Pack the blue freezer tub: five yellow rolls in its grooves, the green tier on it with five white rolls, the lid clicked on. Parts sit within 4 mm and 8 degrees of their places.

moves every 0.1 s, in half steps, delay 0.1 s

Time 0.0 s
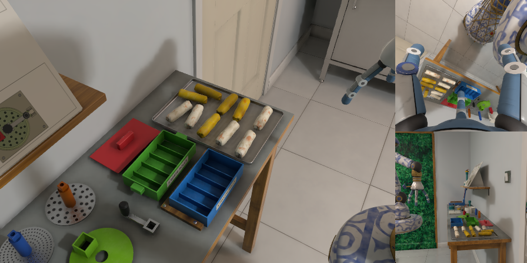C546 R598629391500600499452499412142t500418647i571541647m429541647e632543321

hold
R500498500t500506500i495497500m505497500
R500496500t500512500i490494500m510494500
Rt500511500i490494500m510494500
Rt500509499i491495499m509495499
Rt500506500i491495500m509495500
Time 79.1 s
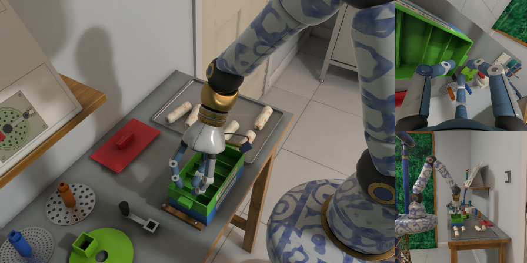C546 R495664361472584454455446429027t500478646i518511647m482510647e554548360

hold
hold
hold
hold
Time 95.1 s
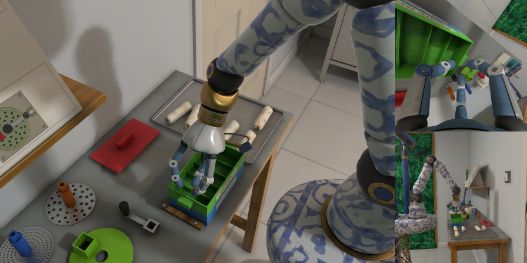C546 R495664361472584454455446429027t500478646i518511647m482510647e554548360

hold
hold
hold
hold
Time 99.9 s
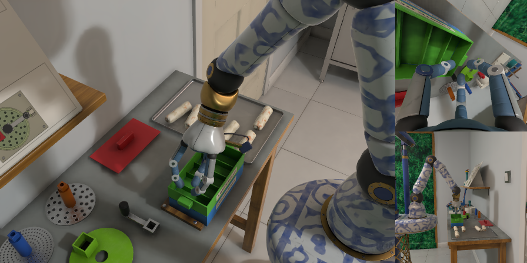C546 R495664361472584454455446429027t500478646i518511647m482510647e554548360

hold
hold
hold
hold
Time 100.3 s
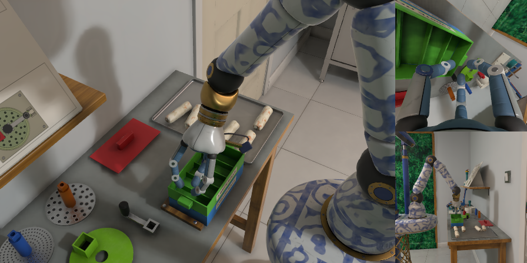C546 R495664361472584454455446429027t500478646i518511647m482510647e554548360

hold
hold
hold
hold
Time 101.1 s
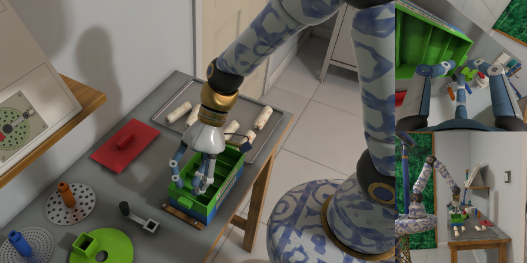C546 R495664361472584454455446429027t500478646i518511647m482510647e554548360

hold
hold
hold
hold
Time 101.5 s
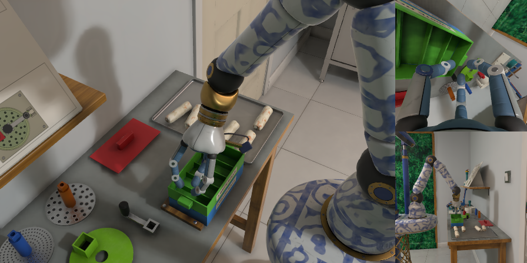C546 R495664361472584454455446429027t500478646i518511647m482510647e554548360

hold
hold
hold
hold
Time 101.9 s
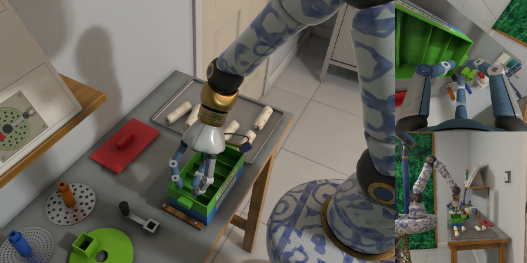C546 R495664361472584454455446429027t500478646i518511647m482510647e554548360

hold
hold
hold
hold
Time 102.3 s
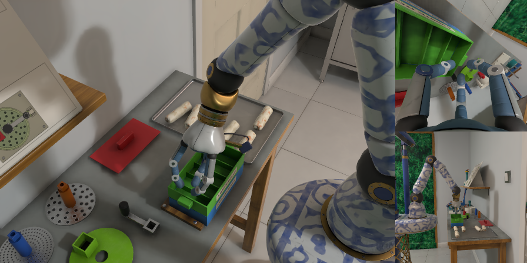C546 R495664361472584454455446429027t500478646i518511647m482510647e554548360

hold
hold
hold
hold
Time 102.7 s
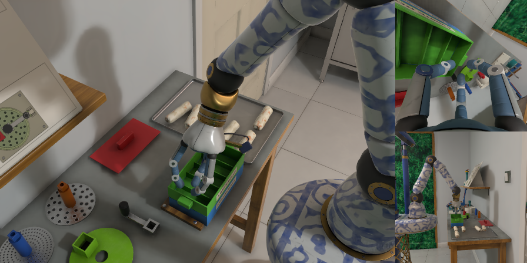C546 R495664361472584454455446429027t500478646i518511647m482510647e554548360

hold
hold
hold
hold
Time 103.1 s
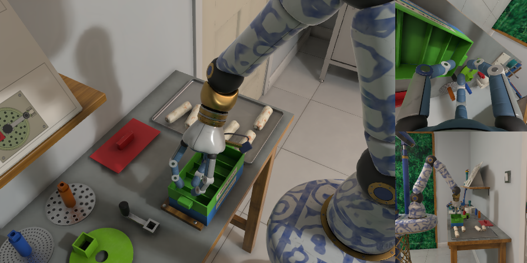C546 R495664361472584454455446429027t500478646i518511647m482510647e554548360

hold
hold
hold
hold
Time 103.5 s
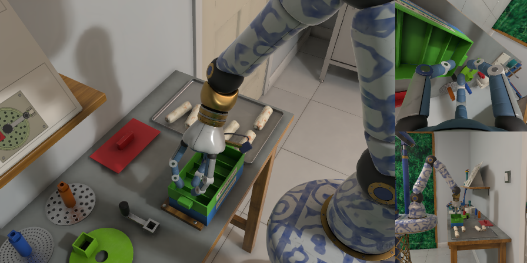C546 R495664361472584454455446429027t500478646i518511647m482510647e554548360

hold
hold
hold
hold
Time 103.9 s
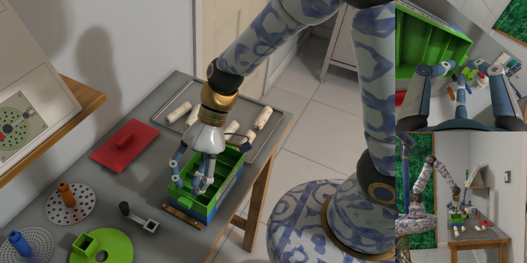C546 R495664361472584454455446429027t500478646i518511647m482510647e554548360

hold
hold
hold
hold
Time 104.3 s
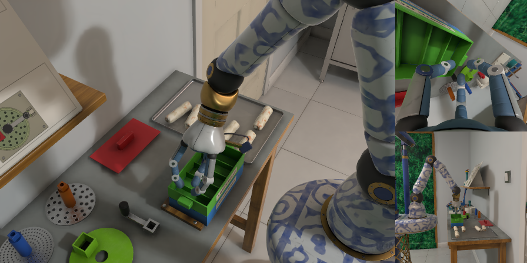C546 R495664361472584454455446429027t500478646i518511647m482510647e554548360

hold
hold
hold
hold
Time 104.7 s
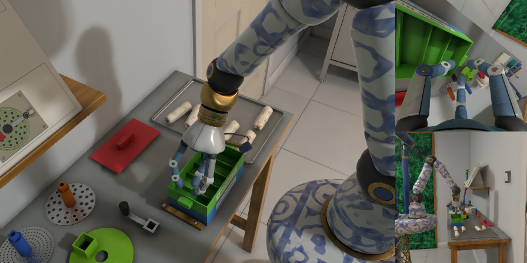C546 R495664361472584454455446429027t500478646i518511647m482510647e554548360

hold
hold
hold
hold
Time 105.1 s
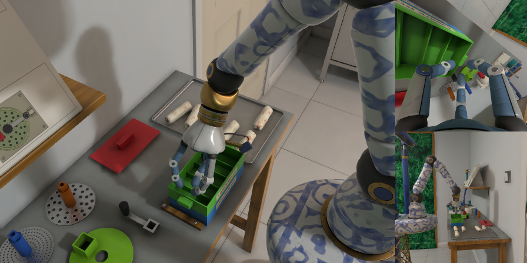C546 R495664361472584454455446429027t500478646i518511647m482510647e554548360

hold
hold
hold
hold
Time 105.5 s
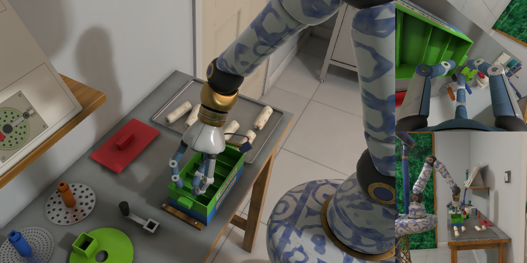C546 R495664361472584454455446429027t500478646i518511647m482510647e554548360

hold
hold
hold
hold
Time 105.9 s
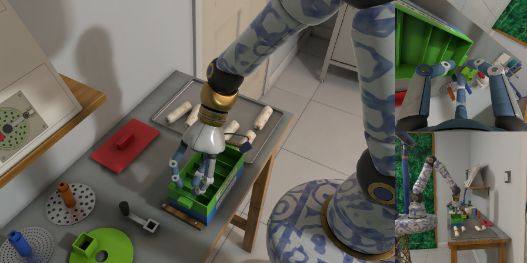C546 R495664361472584454455446429027t500478646i518511647m482510647e554548360

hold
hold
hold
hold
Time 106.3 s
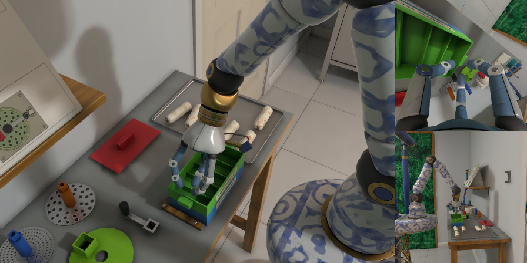C546 R495664361472584454455446429027t500478646i518511647m482510647e554548360

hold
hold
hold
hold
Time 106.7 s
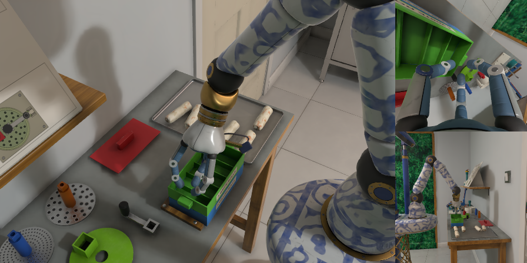C546 R495664361472584454455446429027t500478646i518511647m482510647e554548360

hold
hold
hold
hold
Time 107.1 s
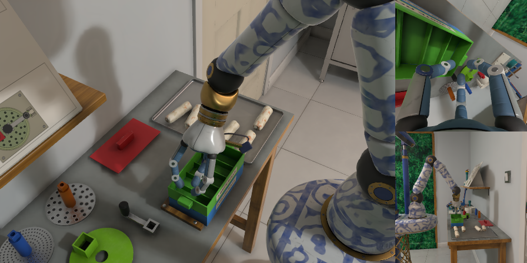C546 R495664361472584454455446429027t500478646i518511647m482510647e554548360

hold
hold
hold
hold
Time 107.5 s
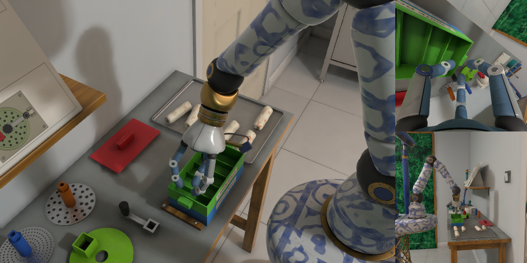C546 R495664361472584454455446429027t500478646i518511647m482510647e554548360

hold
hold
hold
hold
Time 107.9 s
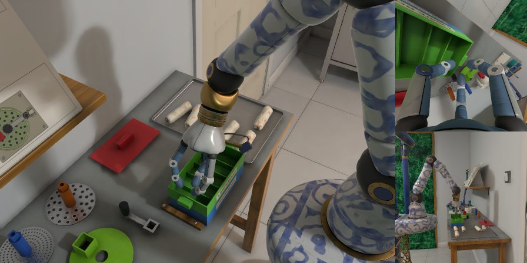C546 R495664361472584454455446429027t500478646i518511647m482510647e554548360

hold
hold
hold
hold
